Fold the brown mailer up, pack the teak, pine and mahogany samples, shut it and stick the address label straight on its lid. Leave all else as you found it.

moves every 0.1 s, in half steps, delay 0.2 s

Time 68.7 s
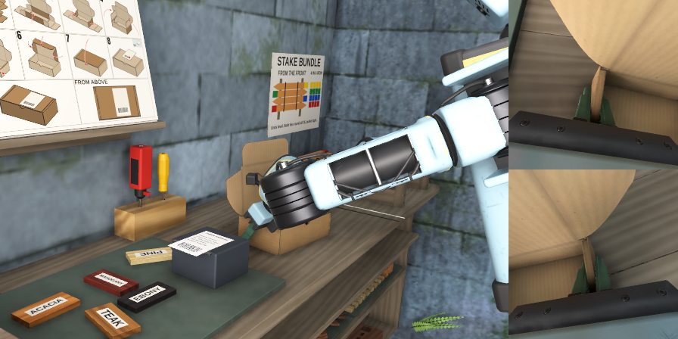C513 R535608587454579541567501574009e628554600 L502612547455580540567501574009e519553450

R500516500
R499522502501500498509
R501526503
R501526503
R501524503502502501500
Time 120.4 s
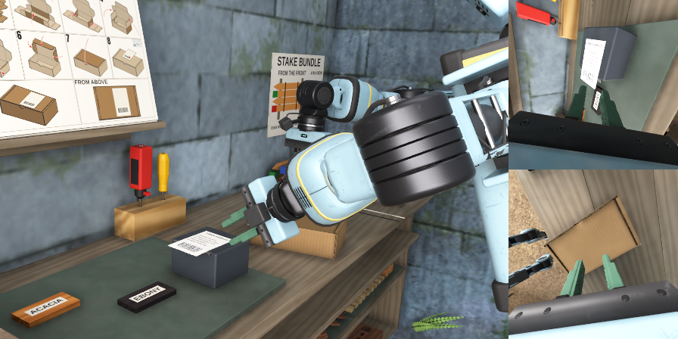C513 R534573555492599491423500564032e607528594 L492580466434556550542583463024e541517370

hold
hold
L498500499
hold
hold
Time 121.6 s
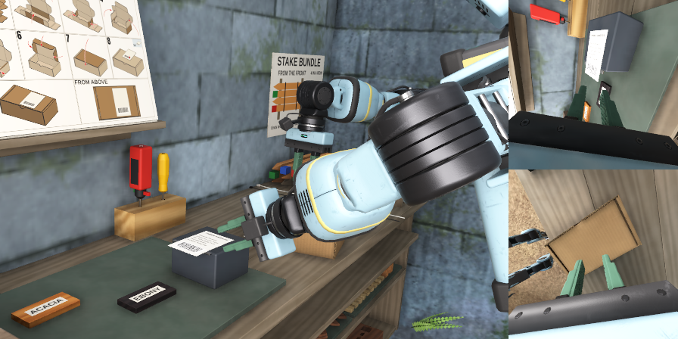C513 R534574555492599491423500564032e607528594 L490582465433547557532588466024e543516369

L484520506516520514500
L482518505516520514500
L483518503516522514500
L482518505518522515500
L482518505519524515500
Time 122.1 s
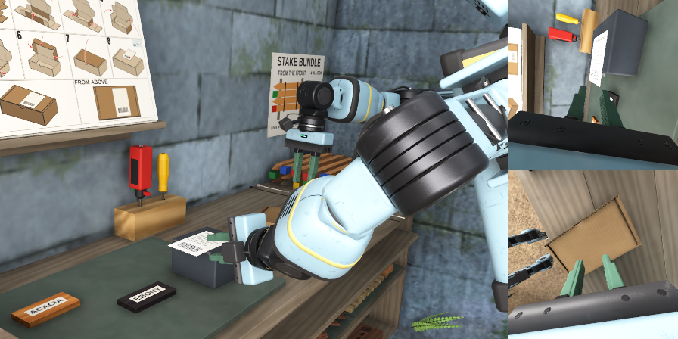C513 R534574555492599491423500564032e607528594 L485587466439530573517595475024e540519371

L481520509521526516500
L477520516519526515500
L476516533515518511500
L476510544508510506500
L482504540
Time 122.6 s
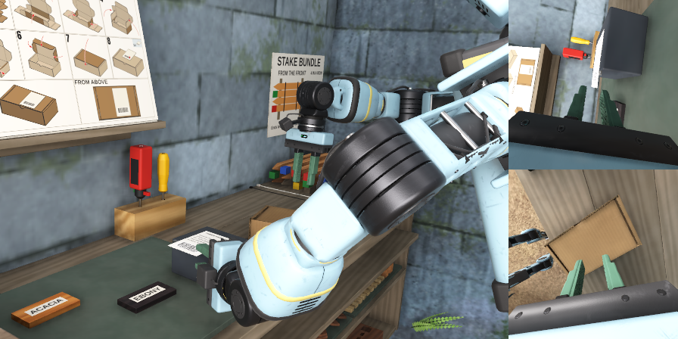C513 R534574555492599491423500564032e607528594 L479592469457507590498600492024e531530381

L486500527
L492500512
hold
hold
L502500501500500500476
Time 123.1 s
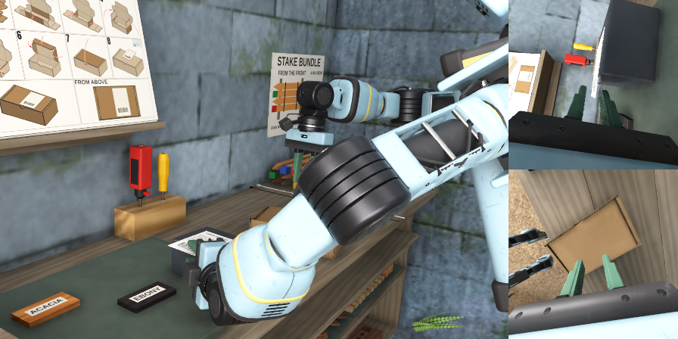C513 R534574555492599491423500564032e607528594 L476593476459504591496600494024e528533385

hold
hold
hold
hold
L499482497
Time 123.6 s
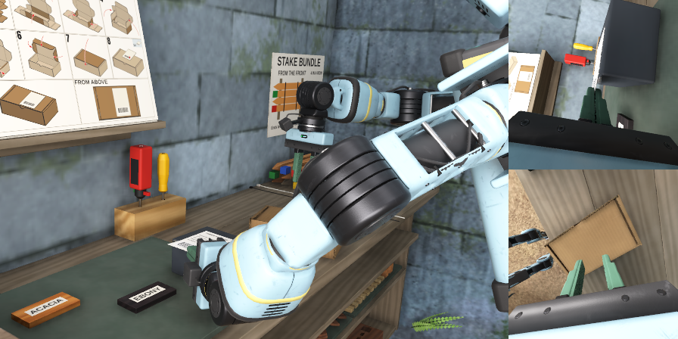C513 R534574555492599491423500564032e607528594 L476593477459504591496600494000e528533385

L499452497
L517436512500498500500
L544440539500494500500
L566460567500492500500e501494498
L578484581500492500500e485510519
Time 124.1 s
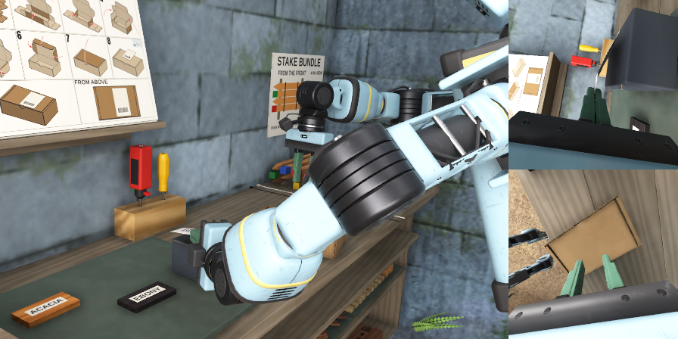C513 R534574555492599491423500564032e607528594 L478583478458504591496600494000e531529381

L584500586499492502500
L585504584497490501500
L585502584497488501500
L585502584497488501500e469552574
L585504584498490499500e470558587
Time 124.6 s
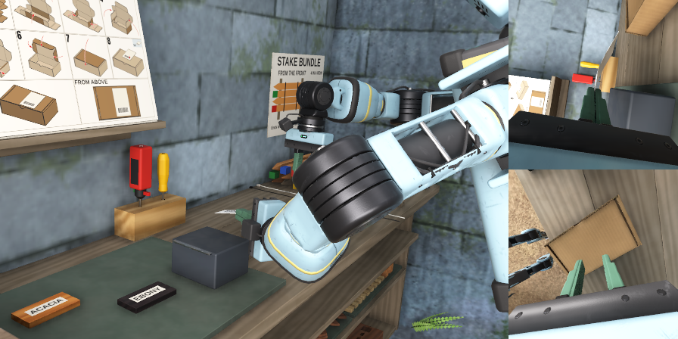C513 R534574555492599491423500564032e607528594 L502580503449504586496600493000e525536390

L582502585498490499500e475564599
L585506584497490501500e486572608
L584500586499490502500e498572617
L585504584500490500500e510574623
L583508583499490502500e525572625
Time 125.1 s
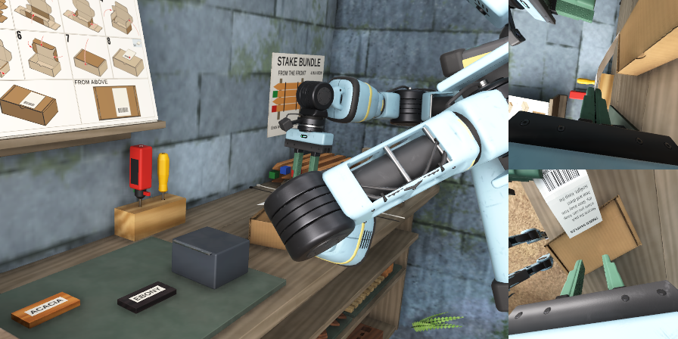C513 R534574555492599491423500564032e607528594 L525580526441505581496600491000e520553417

R505504502500492500500 L563518564497492501500e529558596
R512512503500480500500 L534532533e524536550
R516520503500472500500 L511542509500498500500e518522515
R516518503500470500500 L501542498e513514499
R517518506498470499500 L497540497e509510495
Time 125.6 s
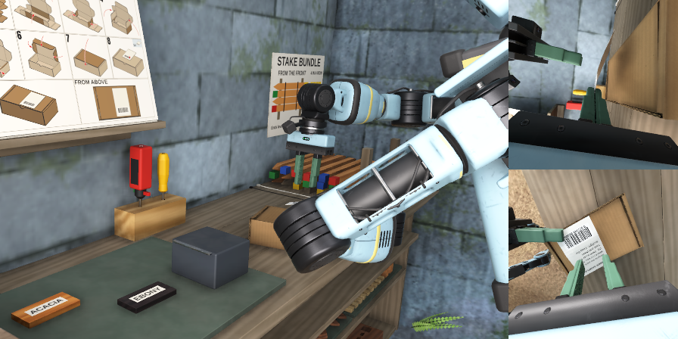C513 R536576556493599490417500556032e608529594 L539585539436506577496599490000e526565437

R519520506498472499500 L497534497e506508496
R514514504500480500500 L499520497
R506506501500490500500
R500502500
hold
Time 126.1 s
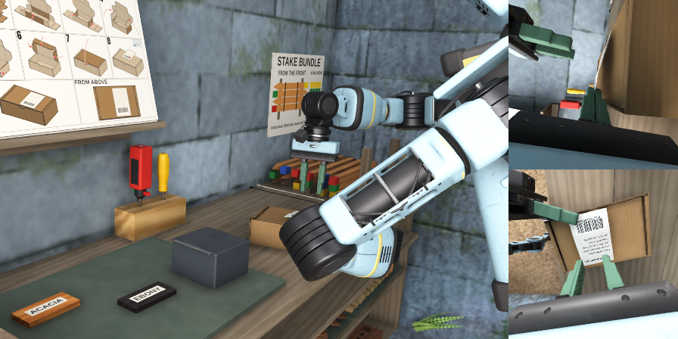C513 R540580557496599489406500535032e611531597 L538593538436505577496599490000e528568437

L500500500
hold
hold
R500498500
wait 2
R500502500 L502500501
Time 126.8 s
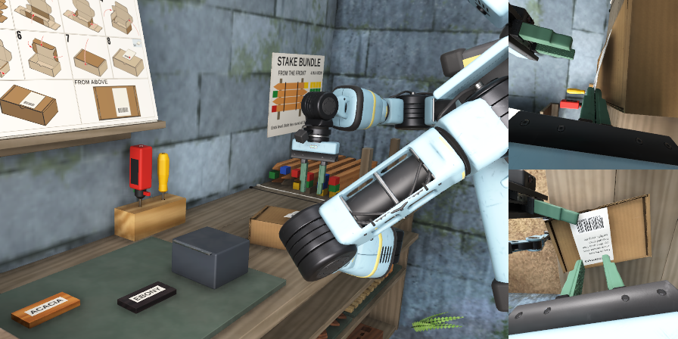C513 R539580557496599488406500535032e611531597 L538593538436505577496599490000e528568437

R500516500 L506500505
R500534500 L510500507500498500500
R502550501 L508500506
R502556501
R500546500
R500534500
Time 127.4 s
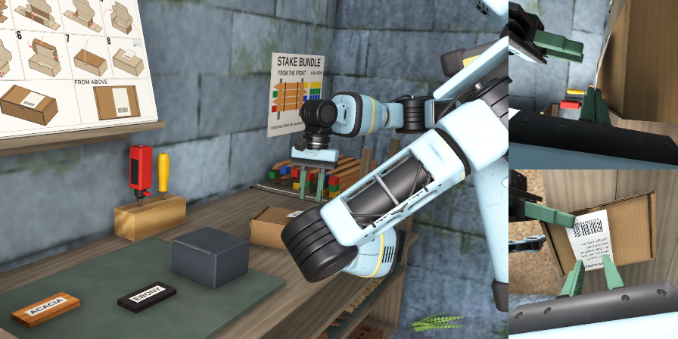C513 R540586557496599488406500535032e611534596 L540593539436505576496599490000e529569439

R500530500
R500530500
R500518500
hold
hold
